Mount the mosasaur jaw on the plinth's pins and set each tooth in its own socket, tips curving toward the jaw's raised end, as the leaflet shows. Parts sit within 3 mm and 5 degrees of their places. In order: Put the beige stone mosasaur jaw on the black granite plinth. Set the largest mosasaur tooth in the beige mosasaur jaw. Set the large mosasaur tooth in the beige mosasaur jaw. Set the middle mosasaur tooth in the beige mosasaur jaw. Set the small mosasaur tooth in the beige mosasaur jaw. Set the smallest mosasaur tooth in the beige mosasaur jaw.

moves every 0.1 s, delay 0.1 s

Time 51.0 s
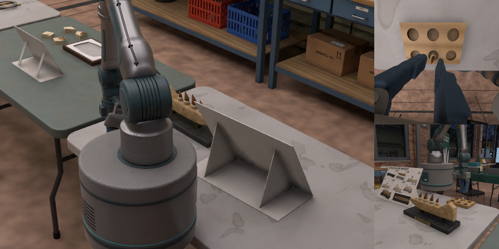C529 R439785740500600500539500408023e448630712

hold
hold
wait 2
R500499500
hold
hold
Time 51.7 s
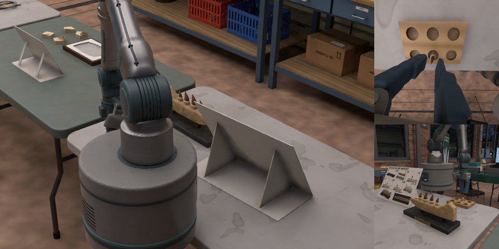C529 R439785740500600500540500408023e448630712

hold
R500505499500504500500
R499511498500507500500
R499516499500506500500
R499518499501503500500
R500516499
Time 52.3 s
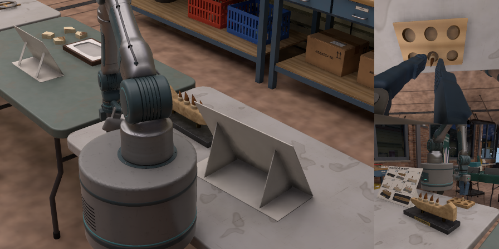C529 R439791740500600500533500405023e447636716

R500512499
R499508500
R499506502
R499503501
hold
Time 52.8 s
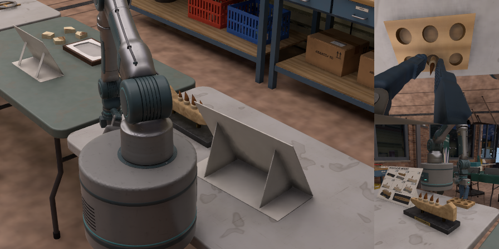C529 R438797741500600500532500405023e446640718

hold
R500499499500501500477
hold
R500499500500500500500
hold
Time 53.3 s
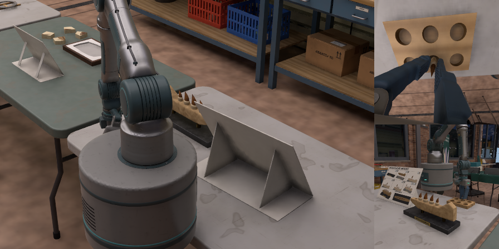C529 R438797741500600500532500405014e446640718

hold
hold
R499485498
R503472500
R520467507500503500500
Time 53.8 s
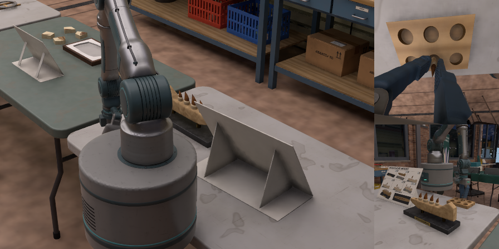C529 R439791741500600500532500405014e447635716

R540472515500508500500
R552477522499515500500
R556481524499521499500
R557482524500526499500
R558483524500529499500
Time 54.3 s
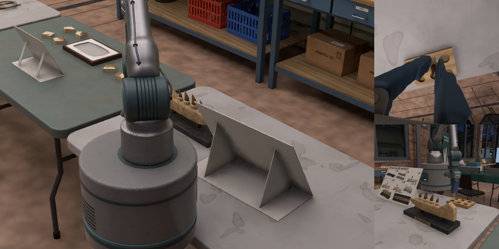C529 R465780752499600499502499400014e468627715

R558484524500530499500
R558484524500531499500
R557485524500531499500
R557486524499530499500
R557487524499528499500
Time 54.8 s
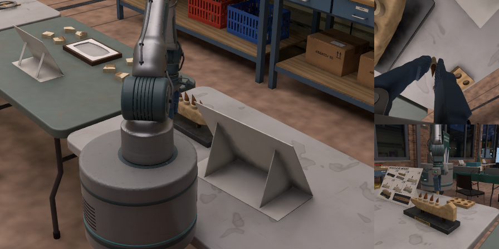C529 R496772765499600498448498414014e488627714

R556487523500526499500
R551489520500520499500
R545492518500513499500
R535499515501507499500
R525505511501504500500
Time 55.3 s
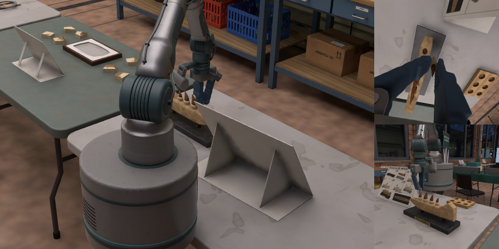C529 R521769776498600498424497435014e502633715

R512508504
R504508501
R500505499
hold
hold
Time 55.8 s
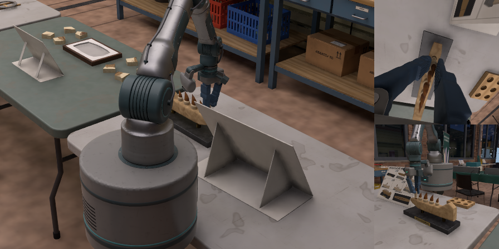C529 R525772777498600498423498437014e504637717

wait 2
R499501499500501501500
R498504499499502502500
R498505499
R499506499
R499507498
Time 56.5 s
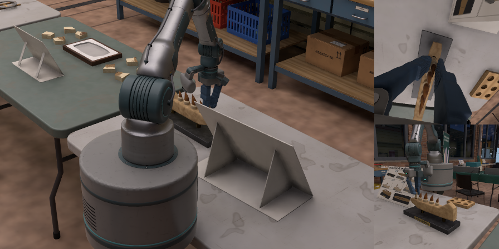C529 R524774777496600497422495438014e505639718

R500509498
R500510499
R500509499
R499505499
hold
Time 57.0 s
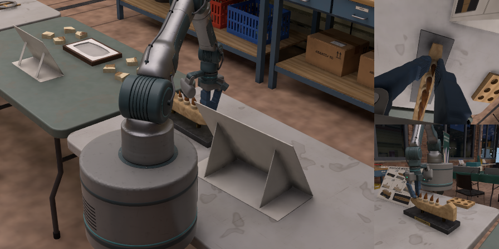C529 R524780777496600497422495438014e505643720

hold
R500500499500500500510
hold
hold
hold
